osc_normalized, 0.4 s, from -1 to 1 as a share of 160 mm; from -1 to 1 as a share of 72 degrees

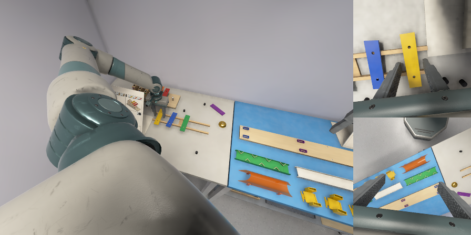R 511 -107 1268, 0 0 -100, 0 100 0, 128. L 383 590 803, 0 0 -100, -58 81 0, 52. Base. Head 51 52. Camera 102 60 1546, 38 47 -79, 78 -63 0

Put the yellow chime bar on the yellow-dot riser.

[0.000, 0.000, 0.000, 0.000, 0.000, 0.000, -1.00, -0.002, 0.002, -0.003, 0.003, 0.007, 0.006, 0.63, 0.000, 0.000, 0.000, 0.000, 0.000]
